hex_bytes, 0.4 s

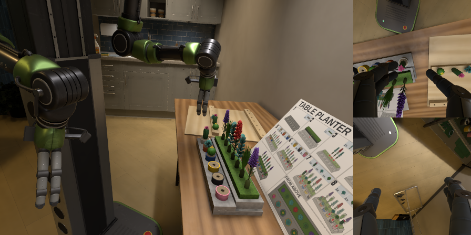R -282 334 345, -9 93 -35, 62 -22 -76, 126, tips 0 -75 146, 12 74 147, -12 74 147. L 128 281 755, -1 100 -1, 26 1 96, 57, tips 0 38 145, 12 -37 146, -12 -37 146. Base. Camera 453, 3 40 92, 100 -6 0

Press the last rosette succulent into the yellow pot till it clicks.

8008008008008008000008008008008008008008008008007F2AD38057FA7DC4728BC800800800800800800800800800800800800
